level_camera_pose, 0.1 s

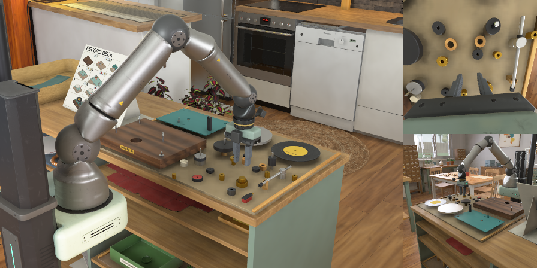R 140 722 1520, 0 100 0, 75 0 -66, 34. Base. Camera 784, 0 38 92, 100 -1 0
R535681630500600500575500434034 B500500500

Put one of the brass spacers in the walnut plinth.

R531679628500600500575500434034
